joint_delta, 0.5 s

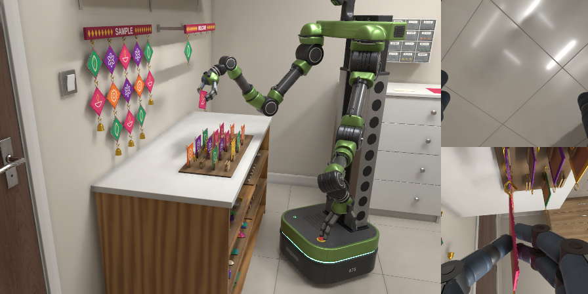R joints 0 37 105 5 -83 -124, 733 -129 1044, 43 60 -67, -81 58 0, 0, tips 0 -9 144, 12 7 146, -12 5 146. L joints 41 32 52 -27 -114 -45, 442 594 633, 0 0 -100, -100 0 0, 126, tips 0 75 145, 12 -74 147, -12 -74 147. Torso joints 486. Base. Camera 1370 1629 1423, -36 -88 -32, -93 37 1

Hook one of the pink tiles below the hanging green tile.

R695447582728512462501t500511496i500492497m500491496 L500500499500500500500 B500500500
